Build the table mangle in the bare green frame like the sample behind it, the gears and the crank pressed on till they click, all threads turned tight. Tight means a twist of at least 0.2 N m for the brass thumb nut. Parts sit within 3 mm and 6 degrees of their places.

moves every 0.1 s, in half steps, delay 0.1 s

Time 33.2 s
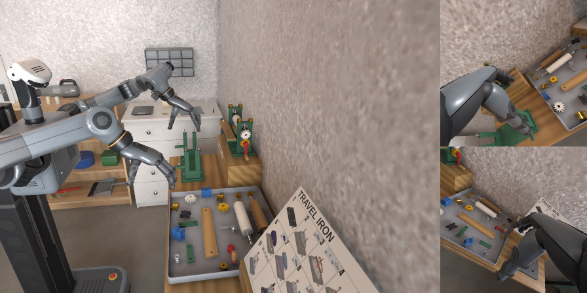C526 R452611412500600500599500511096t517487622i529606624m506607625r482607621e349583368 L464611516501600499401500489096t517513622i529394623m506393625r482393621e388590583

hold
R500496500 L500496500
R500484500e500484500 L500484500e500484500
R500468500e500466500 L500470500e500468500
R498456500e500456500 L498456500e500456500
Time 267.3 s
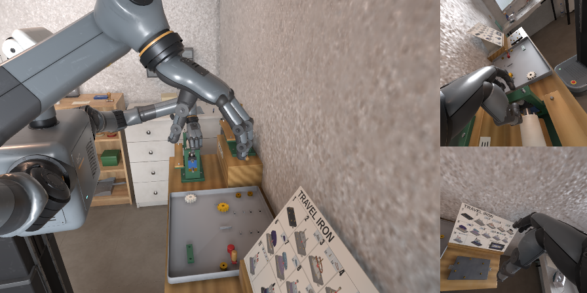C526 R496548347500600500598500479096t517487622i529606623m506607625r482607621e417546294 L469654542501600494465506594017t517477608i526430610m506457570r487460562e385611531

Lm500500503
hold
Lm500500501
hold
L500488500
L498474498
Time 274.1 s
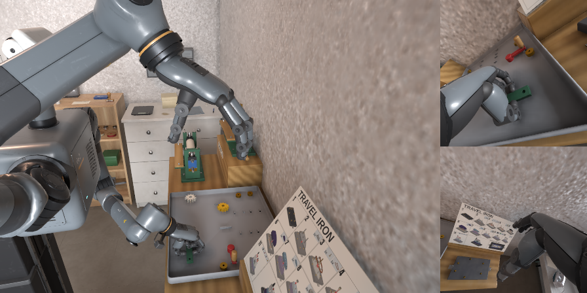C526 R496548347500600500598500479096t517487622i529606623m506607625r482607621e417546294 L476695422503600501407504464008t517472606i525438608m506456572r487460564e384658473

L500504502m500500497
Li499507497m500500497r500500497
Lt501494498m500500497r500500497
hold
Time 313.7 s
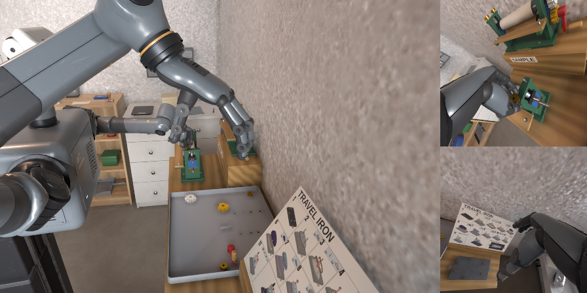C526 R496548347500600500598500479096t517487622i529606623m506607625r482607621e418546294 L461647542499600500444500417016t517470623i525437624m506438624r487460563e357613525

L498502500500610498500t502473489i499515495m500515493r500500497
L498502500500608500500
L498502502500606500500r500500497
L500502502500606500500
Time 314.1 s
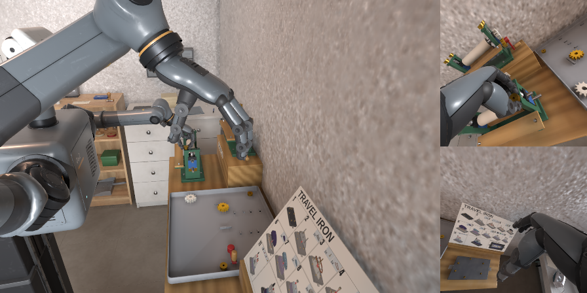C526 R496548347500600500598500479096t517487622i529606623m506607625r482607621e418546294 L461647542499600500401499484016t517469623i525437624m506438624r487460560e349608524

L500502502500610500500
L500502500498616500500r500499499
L500500500498616500500t502474490i499513496
L500500500500604500500t501487496i500506498m500507497
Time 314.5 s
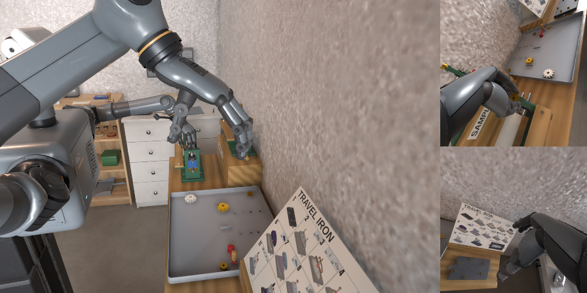C526 R496548347500600500598500479096t517487622i529606623m506607625r482607621e418546294 L460647542500600500420500561016t517469623i525437624m506438624r487459558e360605530

L500500500500584502500t500499500i500499500m500500501r500501501
L500500500500554502500t500501500i500499500m500499500
L500500500500524502500t499501500i500499500m500498500
L498500498502490502500t500501500i500498500m500497500
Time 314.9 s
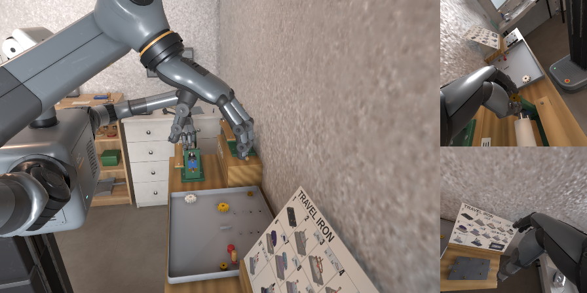C526 R496548347500600500598500479096t517487622i529606623m506607625r482607621e418546294 L461647542500600499470501595019t518472623i525435624m506437625r487460558e376604533

L498500498502456500500t500502500i500497500m500496500
L498500498500426500500t500504500i500495500m500495500r500500503
L498500498500402500500t499504500i500497500r500500505
L500500500500390500500r500500506
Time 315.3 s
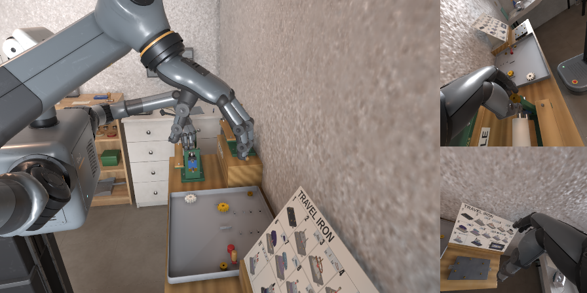C526 R496548347500600500598500479096t517487622i529606623m506607625r482607621e418546294 L461647542500600500445500583026t517474624i525433624m506433625r487460559e369604532

L500498500500390500500t499500500r500500505
L502498498500392500500e433502473
L502500498502396498500t500499500r500500502
L502500498502398498500e475536477
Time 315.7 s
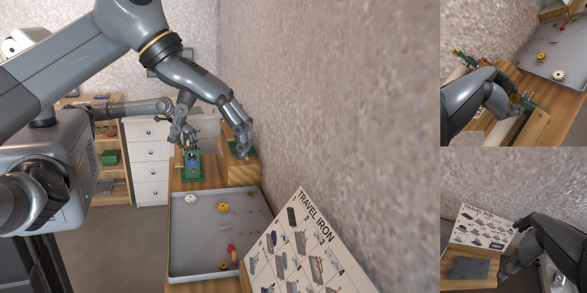C526 R496548347500600500598500479096t517487622i529606623m506607625r482607621e418546294 L460647542499600499402499518029t516476623i526431624m506431625r487460566e352603527

L502498498502396500500e501550484
L504498500500392500500
L504500500502388498500
L504500502502390500500t500497500i500502500m500503500
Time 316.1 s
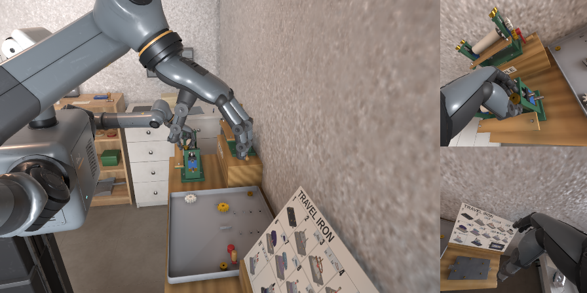C526 R496548347500600500598500479096t517487622i529606623m506607625r482607621e418546294 L461647541499600499417499444029t516476623i526431624m506431625r487460566e350610524

L504498502502406500500t500495500i500504500m500505500
L502498502502430500500m500505500
L500498502502462502500t500496500i500504500m500505500
Lt500501500i500504500m500500499
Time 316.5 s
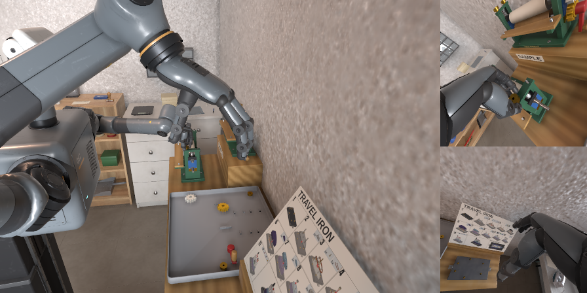C526 R496548347500600500598500479096t517487622i529606623m506607625r482607621e418546294 L461647542501600499471500404022t516472624i525434624m506434625r487460566e363614527

Li500504500m500499500
Lt501498499i500499500m500502499
L500500500500506500500t502486496i500505498m500507498r500500498
L498502498500530500500t502481495i499508498m500510497r500500497e470486497
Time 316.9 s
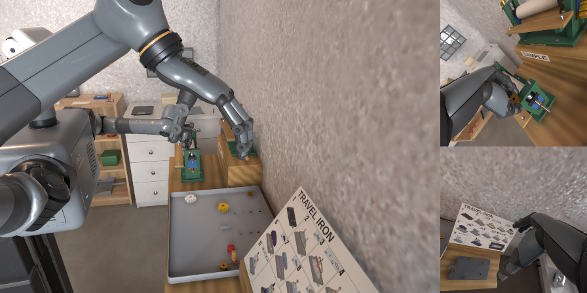C526 R496548347500600500598500479096t517487622i529606623m506607625r482607621e418546294 L461647542500600500476500403022t516473624i525436625m506435624r487460566e366614528

L498502498500558500500t501484496i499507498m500508498
L498502498500586500500t501482495i499508498m500508497r500500497
L498502500498604500500t502480494i499510497m500510496r500500497
L498502500500610500500t502477492i499512496m500512495
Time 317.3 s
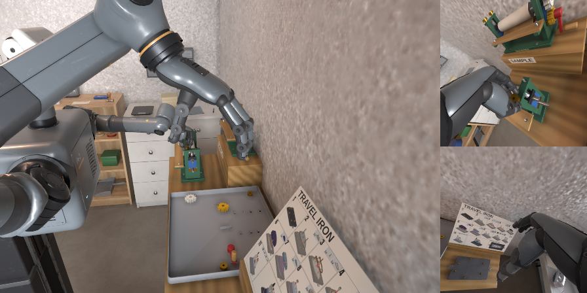C526 R496548347500600500598500479096t517487622i529606623m506607625r482607621e418546294 L461647541500600500441500420017t517470623i525436624m506437624r487460563e356612526

L498502500500610500500t502473490i499514495m500514494r500500497
L498502502500608500500t502472489i499515495
L498502502498606500500r500499497
L500502502498606500500
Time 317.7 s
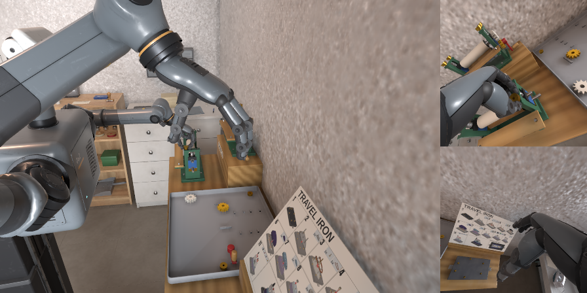C526 R496548347500600500598500479096t517487622i529606623m506607625r482607621e418546294 L461647542499600500401499488016t517469623i525437624m506437624r487460560e349606524

L500502502498608500500e563500527
L500502500498610500500r500499499
L502500500498614500500t502475490i499513495m500513494r500499499
L502500500500602502500t501488497i500506499m500506498
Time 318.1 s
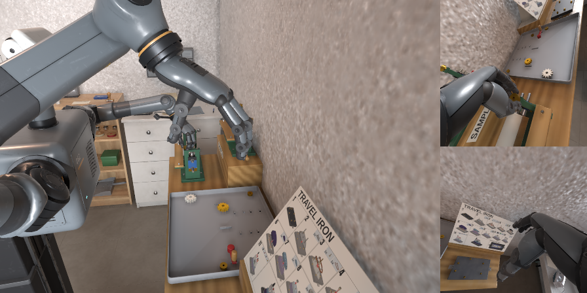C526 R496548347500600500598500479096t517487622i529606623m506607625r482607621e417546294 L460647542500600500422500562016t517469623i525437624m506437624r487459558e361605530

L502500500500582502500t500501500i500499500m500499500r500501501
L500500498500550502500i500499500r500501501
L500500498t499501500i500499500m500498500
L498500500500486502500t499501500i500498500m500497500
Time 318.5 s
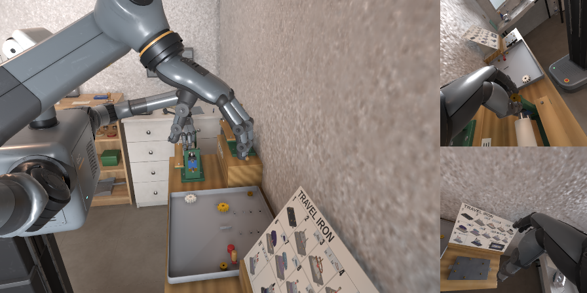C526 R496548347500600500598500479096t517487622i529606623m506607625r482607621e417546294 L461647542500600499470501595020t518472624i525435625m506437624r487459558e376604533

L498500500500454500500t499502499i500496500m500495500
L498500498500424500500t499504500i501495500m500495500r500501504
L498500498500402500500i500497500r500501506
L498500498500390500500t500502500
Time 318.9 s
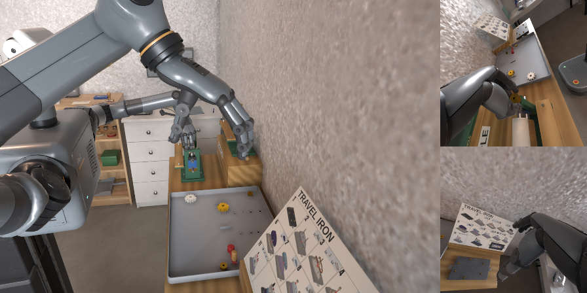C526 R496548347500600500598500479096t517487622i529606623m506607625r482607621e417546294 L461647542500600500443500582026t517474623i525432625m506432624r487459559e368604532

L500498498500388500500r500500505
L502498498500392500500
L502500498500398500500e457516476
L502500498502398498500e481566469
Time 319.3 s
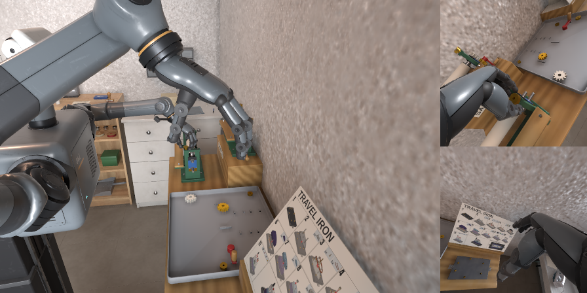C526 R496548347500600500598500479096t517487622i529606623m506607625r482607621e417546295 L460647542499600499401499515030t517476623i526431625m506430624r487460566e351602527

L504500500502392498500e507578474
L504500500502388500500
L504500500500386500500
L504498500502390500500t500496500i500505500m500504500
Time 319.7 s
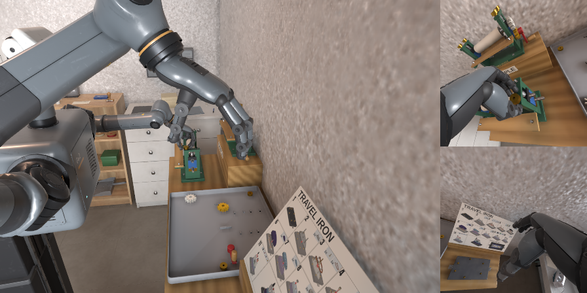C526 R496548347500600500598500479096t517487622i529606623m506607625r482607621e418546294 L461647542500600499419499441030t517476623i526431625m506430624r487460566e351614523

L502498502502410500500
L502498502502436500500t500496500i500505500m500505500
L500500500502468502500t500497500i499505500m500505500
Lt500501500i500505500m500505500
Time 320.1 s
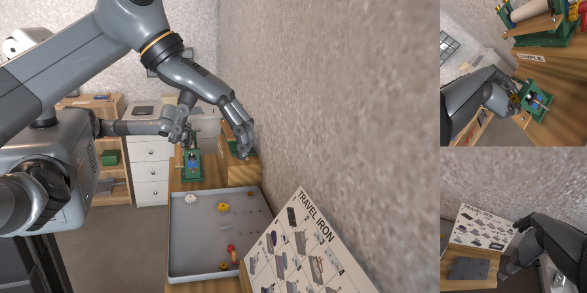C526 R496548347500600500598500479096t517487622i529606623m506607625r482607621e418546294 L461647542501600500472500404022t517473623i525435625m506434624r487460566e364618526

Lt500501500i500501500m500501500
L498500500500500500500t501491498i500505498m500504498r500500499
L498500500500510500500t502479494i499510496m500509496r500500497
L498502498498536502500t503470489i499516494m500514493
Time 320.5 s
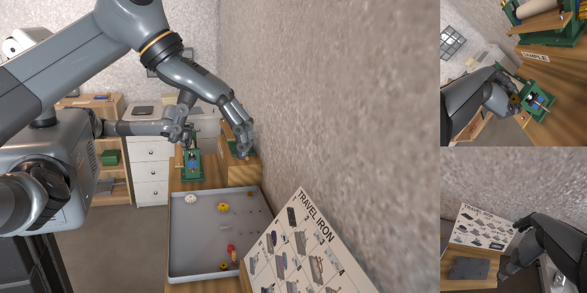C526 R496548347500600500598500479096t517487622i529606623m506607625r482607621e418546294 L461647542501600500476501403020t517473623i525437625m506436625r487460566e366618526

L496502498498564502500t503474490i499513495m500512494r500500497
L496502500500590500500i499514495m500513494r500500497
L496502500500606500500t502473489i499516494m500514494
L496500500500612500500r500500497
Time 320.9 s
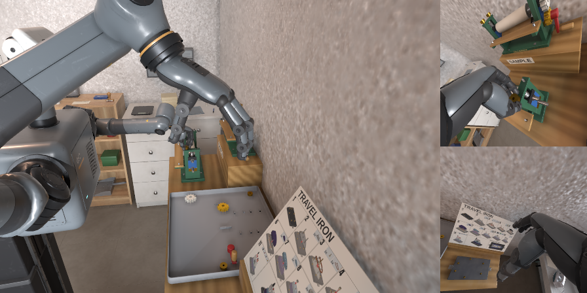C526 R496548347500600500598500479096t517487622i529606623m506607625r482607621e418546294 L461647542499600499438499422016t518470623i525438624m506437624r487460562e356616524

L498500500500610498500r500500497
L498500502500610498500t502473490
L498500502498610500500
L500500502498612500500r500499498
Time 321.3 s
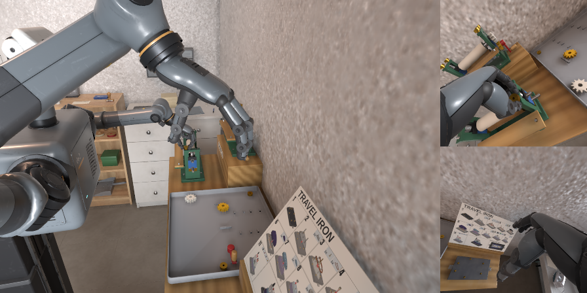C526 R496548347500600500598500479096t517487622i529606623m506607625r482607621e418546294 L461647541500600500400500492016t518469623i525438624m506437624r487460559e349610523

L500500502498614500500
L500500502500616500500
L502500502500612500500t501480493i499511496m500510496r500499500
L502500502498594500500t500494498i500503499m500503499r500500501
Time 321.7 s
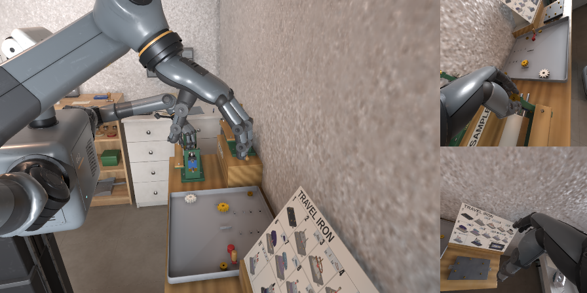C526 R496548347500600500598500479096t517487622i529606623m506607625r482607621e418546294 L460647542500600500428500569016t518470623i525438624m506437624r487459557e363606530

L502498500498570500500t500501500i500499500m500499500
L500498500500538500500t500501500i500499500m500498500
L500500500500508502500t499501500i500499500m500498500
L500500498500472502500t500502500i500498500m500497500
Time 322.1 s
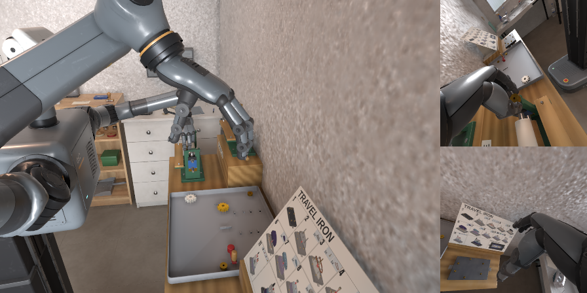C526 R496548347500600500598500479096t517487622i529606623m506607625r482607621e418546294 L461647542501600499471501596020t518472623i525436625m506436624r487459558e376605533

L500500498500442500500t499504500i500495500m500495500r500501502
L498500500500414500500t499504500i500495500r500501505
L498500498500394500500r500501506
L498500498500386500500t500501500i500499500r500500506e407506470
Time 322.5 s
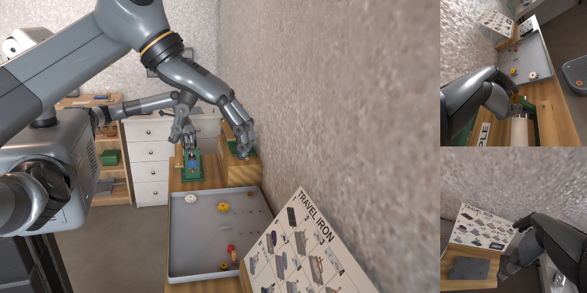C526 R496548347500600500598500479096t517487622i529606623m506607625r482607621e418546294 L461647542500600499437500578028t517475623i525432625m506432624r487460560e367605531

L500498498500386500500
L502498498500390500500
L502500498502394500500r500500501e467524476
L502500498502392500500r500500501e493554478
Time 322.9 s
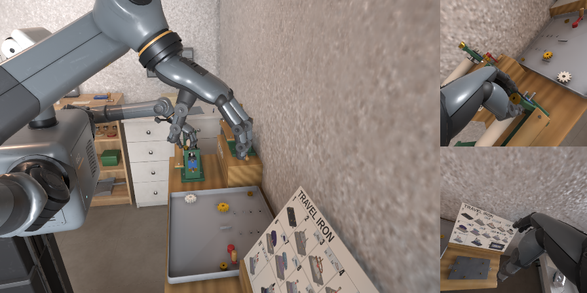C526 R496548347500600500598500479096t517487622i529606623m506607625r482607621e418546294 L460647542499600499400499506030t517477623i526430625m506431624r487460566e350605526

L504500500502388498500
L504500500502386498500
L504500500502386500500t500499500i500502500m500501500
L504498502502402500500t500496500i500505500m500504500
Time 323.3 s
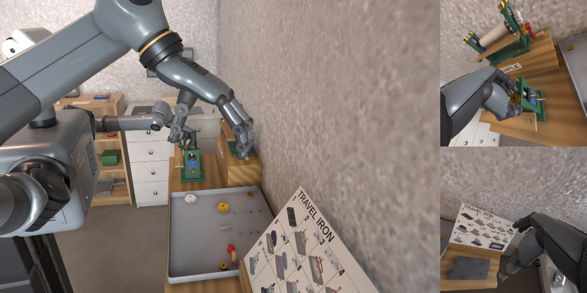C526 R496548347500600500598500479096t517487622i529606623m506607625r482607621e417546294 L461647541500600499427499431030t517477623i526431625m506431624r487460567e353614523

L502498502502424500500
L500500502502456502500i500505500m500504500
L500500500500484502500t500497500i500505500m500504500
Lt500500501i500505500m500504500
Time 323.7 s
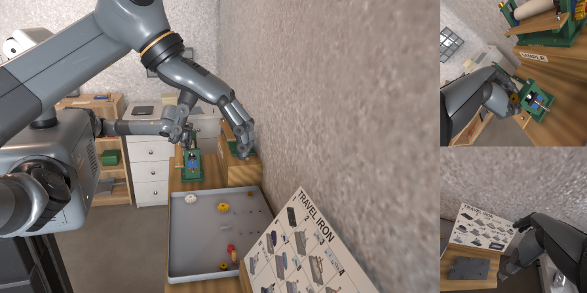C526 R496548347500600500598500479096t517487622i529606623m506607625r482607621e417546294 L462647542501600500475500403022t517473623i525435625m506434624r487460567e365617526

L498500500500500500500t500498500i500502500m500501500
Lt501486496i499507497m500506497r500500498
L498500498500504500500t502474491i499512495m500510495r500500497
L498500498500524500500t503471488i499515494m500513494
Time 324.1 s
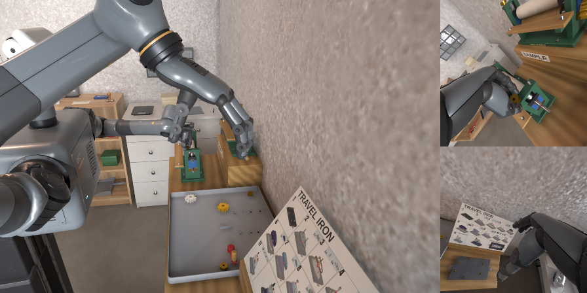C526 R496548347500600500598500479096t517487622i529606623m506607625r482607621e417546294 L461647542501600500477500403019t517472624i525437625m506436624r487460566e366617527

L496500500500552502500t503471489i499516494m500514494r500500497
L496500500500582502500t503472489r500500497
L496500500500602500500e427476481
L496500500500610498500r500500497
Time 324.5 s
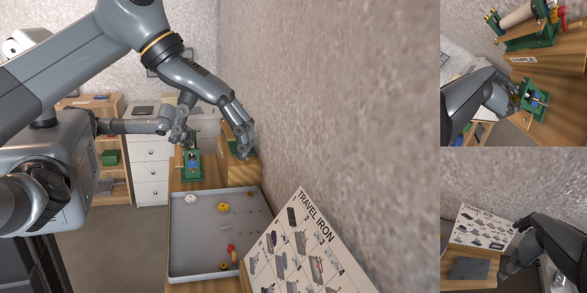C526 R496548347500600500598500479096t517487622i529606623m506607625r482607621e417546294 L461647541499600500444499417016t517470623i525438624m506437624r487460562e357615525

L496500502500612498500
L498500502500610500500
L498500504500610500500r500499498e515478517
L498500504498612500500
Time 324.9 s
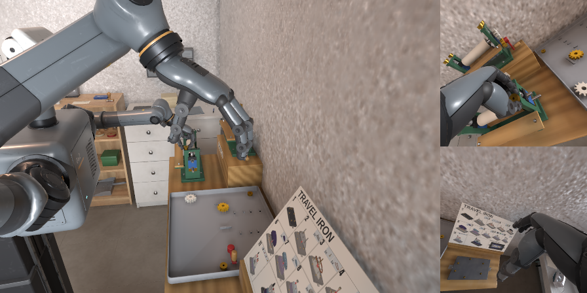C526 R496548347500600500598500479096t517487622i529606623m506607625r482607621e418546294 L461647541499600500401499484016t517470623i525438624m506437624r487460559e349609524

L500500504498614500500
L502500502498616500500r500499498
L502500502498616500500t502475491i499514495m500512495r500499499
L502498502498602500500t501488497i499507498m500505498
